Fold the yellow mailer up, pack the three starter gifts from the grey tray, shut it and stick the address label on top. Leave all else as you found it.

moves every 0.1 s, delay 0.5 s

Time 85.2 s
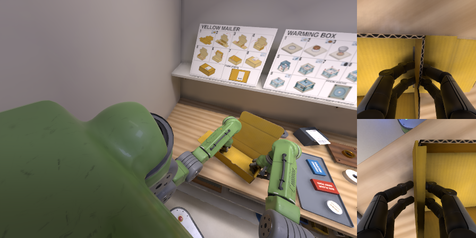C546 R611674313500600500434499575007t519488644i518511644m482511643r482488644e570612248 L572680356506600506434500575000t519504645i518492645m482494645r482506645e509627302 E554546

R499506499
R499506499
R499507499t500502499
R499508499
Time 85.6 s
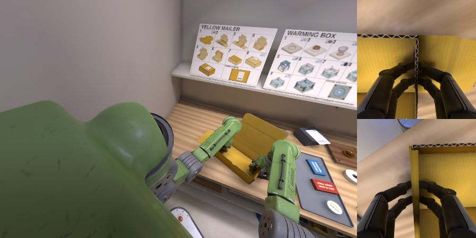C546 R611676314500600500434499575008t519487645i518511645m482511644r482487645e570612248 L572680356506600506434499575000t519504645i518492645m482494645r482506645e509628302 E554546

R499507499
hold
R498502499
hold
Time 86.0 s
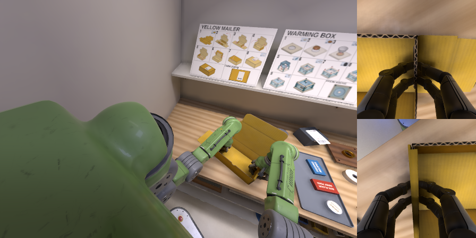C546 R612678314500600501434499575007t519487645i518510645m482510644r482488645e570613248 L572680356506600506434499575000t519504645i518492645m482494645r482506645e510628302 E554546

Lt500474482i500542466r500462472
R500499499
hold
hold
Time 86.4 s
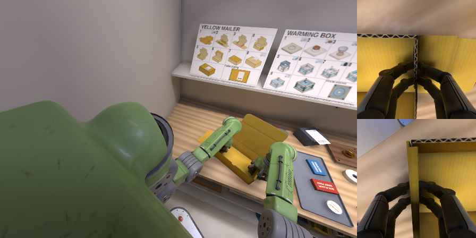C546 R612680314500600501434500575007t519488645i518510645m482510644r482488645e570613248 L572680356506600506434499575000t519504645i518492645m482494645r482506645e510628303 E554546

R499500499
R499499499
hold
Rr500505498
hold
Rt500501500i500498500r500504499
Ri500499500m500499500r500501500
Rt500499500i500501500m500501500r500499500
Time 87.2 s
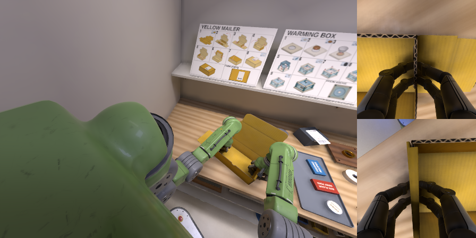C546 R611680314500600500434499575007t519487645i518510645m482510644r482488645e570613248 L572680356506600506434499575000t519504644i518492645m482494645r482506645e509628302 E554546

Rt500499500m500502500r500499500
R500500499t500499500i500502500r500499500
Rt500499500
hold
Rt500500499 Lt499474483i500542465r500462473
R499498499t500501500
R498494499
R498490499
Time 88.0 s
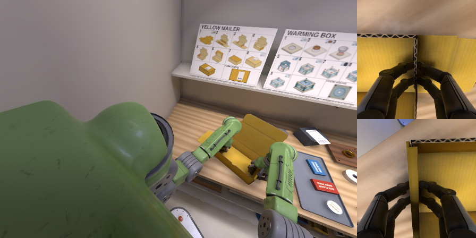C546 R612680314500600500434499575010t519486645i518512645m482512644r482486646e570613248 L572680356506600506434499575000t519504644i518492645m482494645r482506645e510628302 E554546

R499487499
R499486499
R499490499
hold
Rt500500499
hold
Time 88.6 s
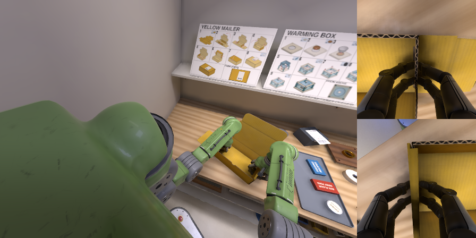C546 R611678314500600501434499575011t519486645i518512645m482512644r482486646e570613248 L572680356506600506434499575000t519504645i518492645m482494645r482506645e509628302 E554546

Rt500500501i500500501m500502502r500501501
R499502499t500501502i500498501m500500502r500503501
R499504499m500499502
R500505499i500496501m500497501r500499500
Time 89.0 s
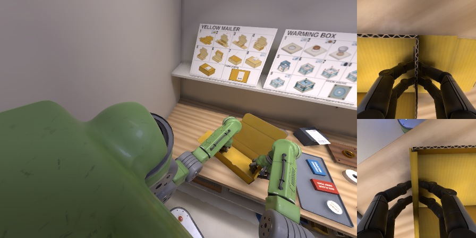C546 R611674314500600500434499575011t519486645i518512645m482512644r482486646e570611248 L572680356506600506434499575000t519504645i518492645m482494645r482506645e510628302 E554546

R500505499t499499500i500496500m500495500r500499500
R499506499i500499500m500495500 Li500542464
R499506498i500500499m500494500
R499506498t500504499i500495498m500496498r500505498
R500506498t500508497i500490496m500492495r500510496
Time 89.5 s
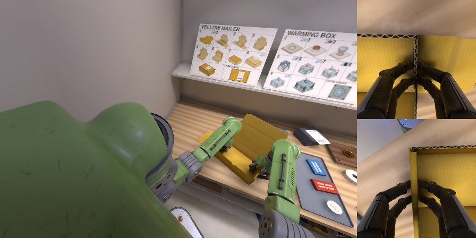C546 R611675314500600500434499575010t519486647i518511646m482513646r482487647e570612248 L572680356506600506434499575000t519504645i518492645m482494645r482506645e509628302 E554546

R500506499m500493496
R500506498i500492497
R500506498
Rm500494498r500507498
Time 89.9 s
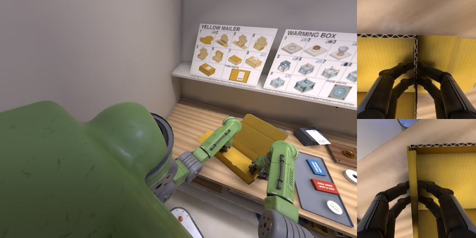C546 R611678314500600500434499575009t518485647i518510647m482509647r482485647e570613248 L572680356506600506434499575000t519504645i518492645m482494645r482506645e510628302 E554546

hold
hold
R499505498t500503499i500496499m500497499r500504499 Lr501463474
R499504498t500499500i500499500m500499500r500501500
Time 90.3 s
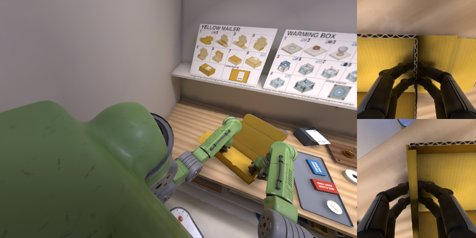C546 R611679314500600501434499575005t518487646i518508646m482508646r482487646e570613248 L573680356506600506434499575000t519504645i518492645m482494645r482506645e510628303 E554546

R499503498i500501500m500501500r500499500
R499501499t500498500i500502500m500502500r500498500
R500495499t500498500i500502500m500502500r500498500
R500488499t500497500i500503500m500503500r500497500
R500485498t500498500
R499486498t500499500i500503500m500504500r500499500
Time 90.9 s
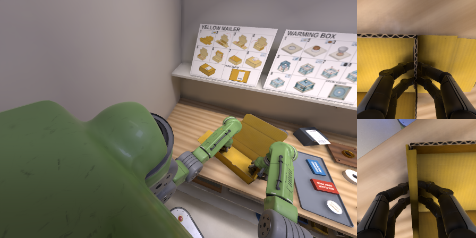C546 R612679314500600501434499575006t518487646i518509646m482509646r482487646e570613248 L573680356506600506434499575000t519504645i518492645m482494645r482506645e510628303 E554546

R499492499i500505500m500504500
Rm500504500 Li500543463
Rr500499500
hold
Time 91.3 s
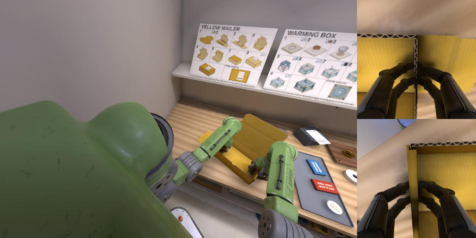C546 R611678314500600500434499575011t518484646i518511646m482512646r482485646e570612248 L572680356506600506434499575000t519504645i518492644m482494645r482506645e510627302 E554546

Rt500502500i500498500m500498500r500501500
R499501499t500504500i500496500m500496500r500504500
R499504499
R500505499t500504500i500496500m500496500r500504500
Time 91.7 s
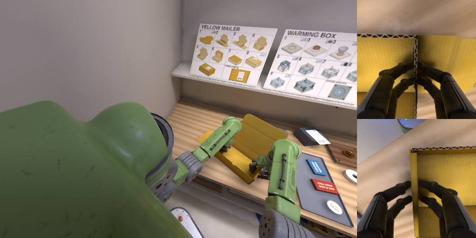C546 R611674313500600500434499575017t518483646i518516646m482516646r482483646e570611248 L572680356506600506434499575000t519504645i518492644m482494645r482506645e510628302 E554546

R500505499t500499500i500496500m500496500r500504500
R499506499i500496500m500496500r500504500
R499506499i500496500m500496500r500499500
R499506499t500501500i500499500m500499500r500501500
R499506498t500505499i500495498m500495498r500507498
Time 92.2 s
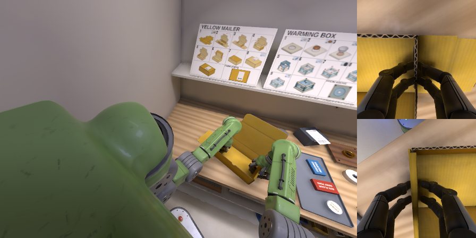C546 R611675314500600500434499575012t518486646i518514646m482514646r482486646e570612248 L572680356506600506434499575000t519504645i518492644m482494645r482506645e510628302 E554546

R500506498t500506498i500493497m500493497r500510497
R500506499t500506498i500493497m500493497
Ri500493497m500493497
Rr500508497
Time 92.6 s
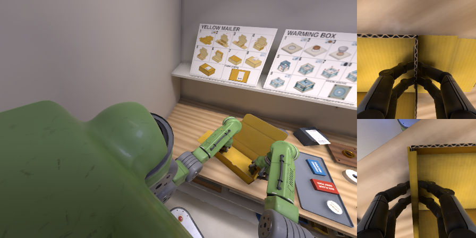C546 R611678314500600500434499575010t518485646i518510647m482511647r482487647e570612248 L572680356506600506434499575000t519504645i518492644m482494645r482506645e510628302 E554546

hold
Ri500494498
R500500499
hold
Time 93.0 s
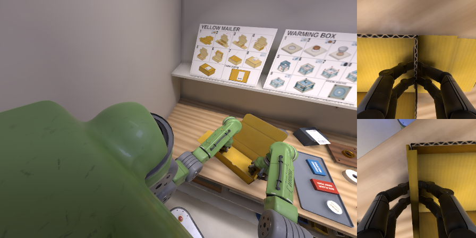C546 R611680314500600501434499575006t518488646i518509646m482509646r482488646e570613248 L572680356506600506434499575000t519504645i518492644m482494645r482506645e510628303 E554546

hold
hold
R500499499
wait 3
Rm500494498 Lt499475483i500542463m500538470
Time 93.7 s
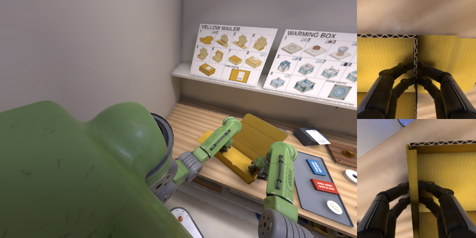C546 R612679314500600500434499575006t518488646i518509646m482509646r482488646e570613248 L572680356506600506434499575000t519504645i518492644m482494645r482506645e510628303 E554546

R499501499t500502499i500497499m500497499r500504499 Lt499475484i500542462m500539470r500464475
R498503498t500499500i500501500m500500499r500499500
R498504498m500501500
Rt500498500i500502500m500502500r500498500
Rt500498500i500502500m500502500r500498500
Rt500497500i500503500m500503500r500497500
Ri500503500m500503500
Rt500499500i500502500m500502500
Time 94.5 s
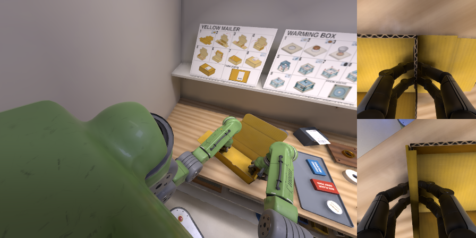C546 R611680314500600501434499575008t518486646i518510646m482510646r482487647e570613248 L572680356506600506434499575000t518504645i518492644m482494645r482506645e510628302 E554546

Ri500504500m500503500r500499500
Rr500499500
Rm500503501
hold
R500495499t500499501i500501501
R500489499t500499500
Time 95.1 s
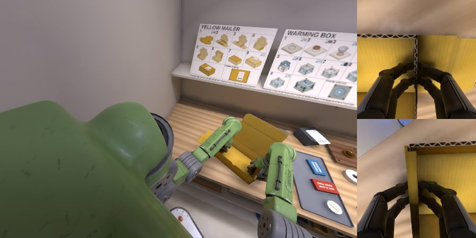C546 R611681314500600500434499575015t518483646i518514646m482514646r482484647e570613248 L572680356506600506434499575000t518504645i518492644m482494645r482506645e510628302 E554546

R499485499
R499485499
R500489499
R500494499
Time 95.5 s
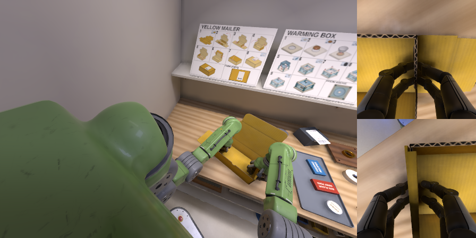C546 R611681314500600500434499575018t518483646i518517646m482516646r482483647e570613248 L572680356506600506434499575000t518504645i518492644m482494645r482506645e510628302 E554546

hold
hold
Ri500499500m500499500r500501500
R500502499t500504501i500494500m500495500r500505500
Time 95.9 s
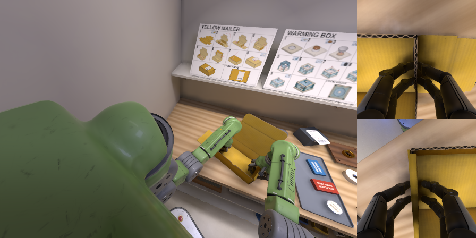C546 R611676314500600501434499575019t518482646i518517647m482517647r482483647e570612248 L572680356506600506434499575000t518504645i518492644m482494645r482506645e510628302 E554546

R500504499
R499506498t500505500i500494500m500495500r500505500
R499506498t500506500i500494500m500495500r500505500
R499506499t500506500i500494500m500495500r500501500
R499505500t500501499i500497499m500498499r500502499
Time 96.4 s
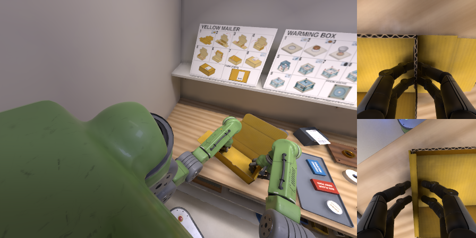C546 R611674314500600500434499575019t518482646i518517647m482517647r482483647e570611248 L572680356506600506434499575000t518504645i518492644m482494645r482506645e510628302 E554546

R499506499t500504497i500493496m500494497r500508497
R499507499t500507496i500492495m500493496r500510495
R499508499t500507497r500510496
R499509499t500506498i500493497m500494498r500509497
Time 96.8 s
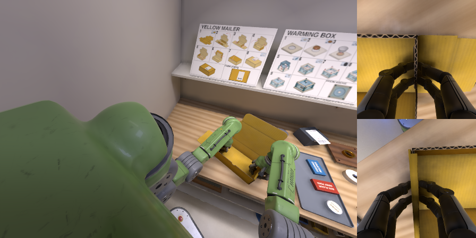C546 R611677313500600500434500575007t518488647i518511647m482511647r482488647e570612248 L572680356506600506434499575000t518504645i518492644m482494645r482506645e510628302 E554546

Ri500493498
hold
hold
hold
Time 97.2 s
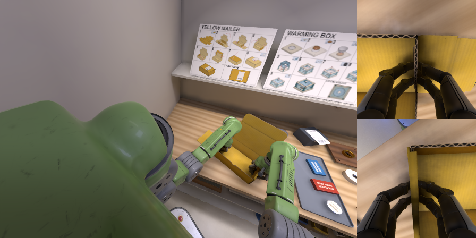C546 R611678314500600501434500575005t518488646i518509646m482509646r482489646e570612248 L572680356506600506434499575000t518504645i518492644m482494645r482506645e510628303 E554546

R500500500500500500500
Li500543462r500464476
hold
hold
hold
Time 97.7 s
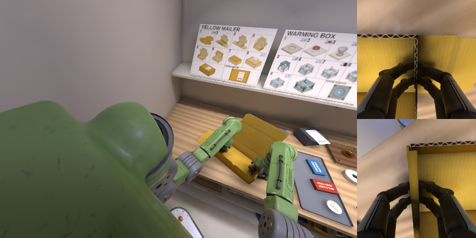C546 R612679314500600501434499575005t518488646i518509646m482510646r482489646e570613249 L573680356506600506434499575000t518504645i518492644m482494645r482506645e510628303 E554546

R499499499
hold
hold
Li500542462m500538470r500464476
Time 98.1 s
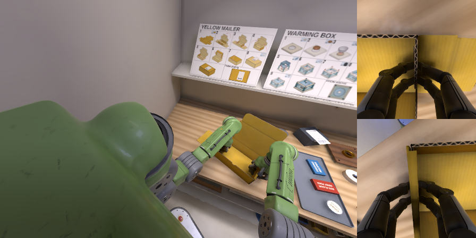C546 R612679314500600501434500575005t518488646i518509646m482510646r482489646e570612248 L572680356506600506434499575000t518504645i518492644m482494645r482506645e510627303 E554546

Rt500504498i500494498m500495498r500506498
Rt500502499i500498499m500498499r500502499
Rt500499500i500501500m500501500r500499500
Rt500499500r500499500
Rt500498500i500502500m500502500r500498500
Rt500498500i500503500m500503500r500498500
Rt500494500i500508500m500507500r500494500 Lt500475484i500543461m500539470
Rt500491500i500511500m500510500r500491500
Rt500493500
hold
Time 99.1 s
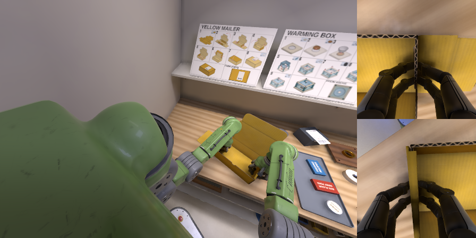C546 R612679314500600501434500575009t518486647i518511647m482512646r482487647e570612248 L572680356506600506434499575000t518504645i518492644m482494645r482506645e510628302 E554546

hold
hold
hold
hold
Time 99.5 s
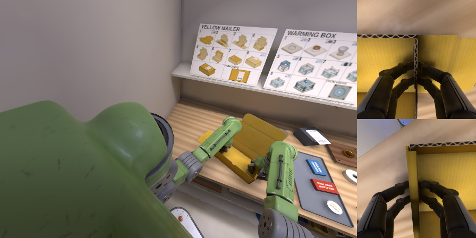C546 R612679314500600501434500575027t518478647i518521647m482520646r482479647e570612248 L572680356506600506434499575000t519504645i518492644m482494645r482506645e509628302 E554546

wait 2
R500499498501500499500
R498498497505500495500
R496496495509500490500
R496492494511500487500
R498489496512499487500
R498487497512499487500
R498487497512500487500
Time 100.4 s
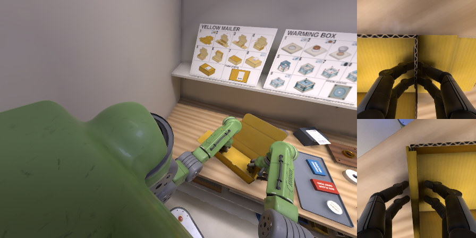C546 R612679314501600501434500575030t518477647i518523647m482522646r482477647e570613248 L572680356506600506434499575000t519504645i518492644m482494645r482506645e509628302 E554546

R498488497512500487500
R498488497511500487500
R498488497512500486500
R499488497512500486500
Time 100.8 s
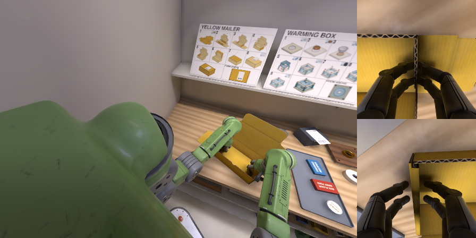C546 R611676313517597516433499575030t518477647i518523647m482522646r482477647e561622237 L572680356506600506434499575000t519504645i518492644m482494645r482506645e510628302 E554546

R499488496512499487500
R499489497511499488500
R499493498507500492500
hold
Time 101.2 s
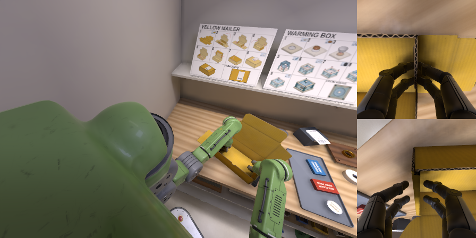C546 R611670313535588532433499574030t518477647i518523647m482522646r482477647e553629226 L572680356506600506434499575000t519504645i518492644m482494645r482506645e510628303 E554546

R499500499501500499500
R499500499
hold
Rm500494501
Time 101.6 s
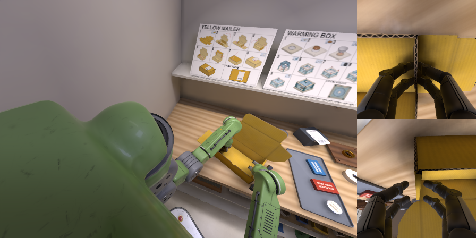C546 R611665312550574546432499574030t518477647i518523647m482522646r482477647e547635215 L573680356506600506434499575000t519504645i518492644m482494645r482506645e510628303 E554546

Rm500488496
Rm500488496
Rm500488496
Rm500488495
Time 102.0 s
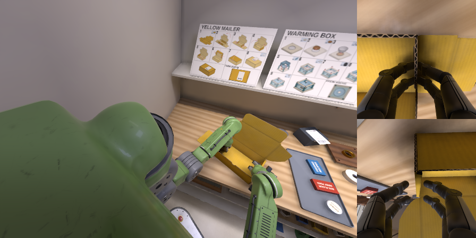C546 R611664312552571548432500574030t518477647i518523647m482522646r482477647e546636214 L573680356506600506434499575000t519504645i518492644m482494645r482506645e510628303 E554546

Rm500489495
Rm500489494
Rm500489494
Rm500490493
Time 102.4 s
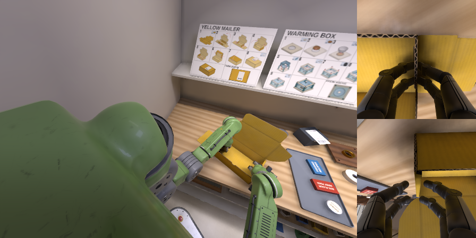C546 R611664312552571548432500574030t518477647i518523647m482512643r482477647e546636214 L573680356506600506434499575000t519504645i518492644m482494645r482506645e510628303 E554546

Rm500490493
Rm500491493
Rm500494494
Rm500496495
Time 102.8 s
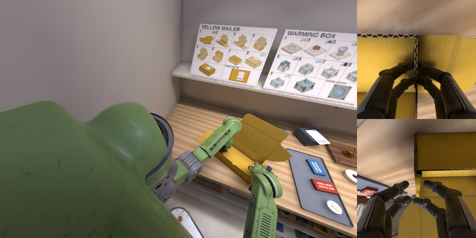C546 R611664312552571548432500574030t518477647i518523647m482499638r482477647e546636214 L573680356506600506434499575000t519504645i518492644m482494645r482506645e510628303 E554546

Rm500498496
Rm500498496
Rm500498496
Rm500498496
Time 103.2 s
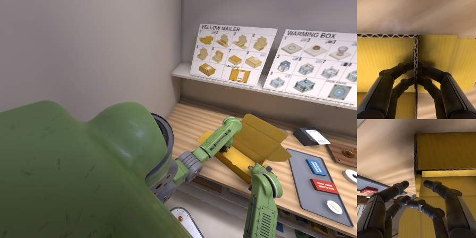C546 R611664312552571548432500574030t518477647i518523647m482487629r482477647e546636214 L573680356506600506434499575000t519504645i518492644m482494645r482506645e510628303 E554546

Rm500499496
Rm500499496
Rm500499496
Rm500499496
hold
Lt499475484i501543460m501539470r501464476
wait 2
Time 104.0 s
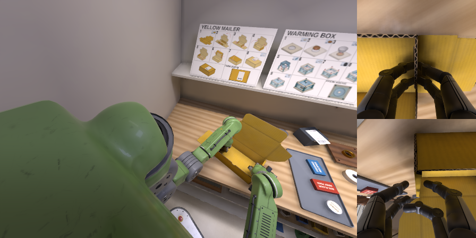C546 R611664312552571548432500574030t518477647i518523647m482482618r482477647e546636214 L573680356506600506434499575000t519504645i518492644m482494645r482506645e510628303 E554546

R500500500
R501504500497500503500
R501508500493500507500
R501509501492500509500
R502509501493500508500
R501505500495500505500
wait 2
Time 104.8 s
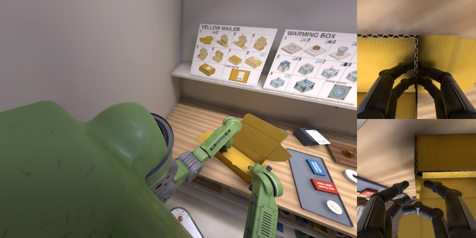C546 R611665312550574546432500574030t518477647i518523647m482481616r482477647e546635215 L573680356506600506434499575000t519504645i518492644m482494645r482506645e510628303 E554546

R499500499
hold
hold
R500500499
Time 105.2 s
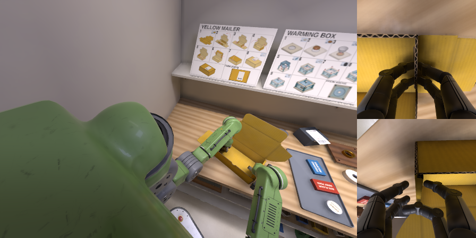C546 R612669312542582539432500574030t518477647i518523647m482481616r482477647e550633220 L572680356506600506434499575000t519504645i518492644m482494645r482506645e510628303 E554546

R500501499
hold
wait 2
Rt500510501i500495501
hold
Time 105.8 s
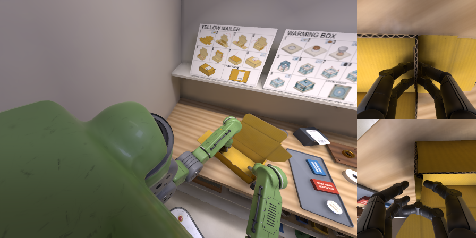C546 R612669312542582539432500574030t518477647i518523647m482481616r482477647e550632221 L572680356506600506434499575000t519504645i518492644m482494645r482506645e510628303 E554546

Rt500511500i500495501
Rt500508499i500493500
Ri500493500
Ri500492499
Ri500491499
Ri500490498
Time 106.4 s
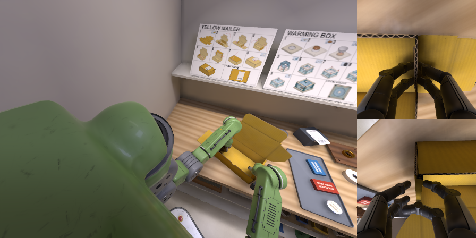C546 R612669312542582539432500574020t518484648i518520647m482481616r482477647e550633221 L572680356506600506434499575000t519504645i518492644m482494645r482506645e510628303 E554546

Rt501502499
Rt501503499
Rt501505498
Rt500506498
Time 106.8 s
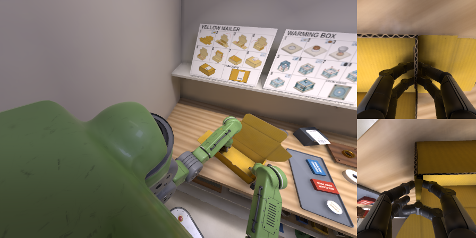C546 R612669312542582539432500574008t518491647i518515648m482481616r482477647e550633221 L572680356506600506434499575000t519504645i518492644m482494645r482506645e510628303 E554546

R500501499t500506498
R500506499498502498500
R499511500497504497500
R499513499497503498500t499500500
R499515499t499500499m500501501
R500518498t499502499m500502503
